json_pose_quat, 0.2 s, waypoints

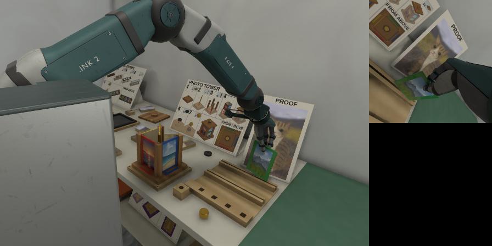R -21 -709 154, -17 -7 -98, 9 -99 6, 0, tips 16 41 125, 21 55 125, 4 54 126. Base. Camera -378 -20 535, 70 -60 -39, -64 -77 5
{"arm": {"position": [-0.021, -0.709, 0.154], "rotation": [0.032, 0.995, 0.044, -0.087], "gripper": 0.000, "thumb": [0.016, 0.041, 0.125], "index": [0.021, 0.055, 0.125], "middle": [0.004, 0.054, 0.126]}, "base": [0.000, 0.000, 0.000]}

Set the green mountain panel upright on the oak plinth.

{"arm": {"position": [0.002, -0.679, 0.173], "rotation": [-0.034, 0.998, -0.058, 0.006], "thumb": [0.017, 0.058, 0.118], "index": [0.020, 0.045, 0.122], "middle": [0.004, 0.047, 0.123]}}
